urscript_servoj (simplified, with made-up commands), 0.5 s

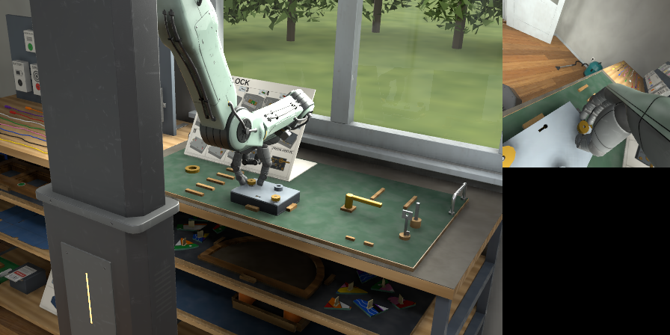R joints 0 20 72 36 -102 -103, 541 115 64, 0 1 -100, -30 95 1, 30, tips 19 31 149, 31 80 150, 8 81 150, -13 49 79. Torso joints 824. Base. Camera -799 -758 735, 78 51 -37, 55 -83 1
servoj([-0.0022, 0.3499, 1.2539, 0.6359, -1.7812, -1.7936])
rq_move(188)
set_thumb([0.019, 0.031, 0.149])
set_index([0.031, 0.080, 0.150])
set_middle([0.008, 0.081, 0.150])
set_ring([-0.013, 0.049, 0.079])
set_torso([0.824])
set_base([0.000, 0.000, 0.0000])

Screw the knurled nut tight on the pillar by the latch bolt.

servoj([-0.0029, 0.3501, 1.2540, 0.6344, -1.7812, -1.7889])
rq_move(207)
set_thumb([0.019, 0.035, 0.149])
set_index([0.031, 0.074, 0.150])
set_middle([0.008, 0.075, 0.150])
set_ring([-0.013, 0.048, 0.079])
set_base([0.000, 0.000, -0.0001])
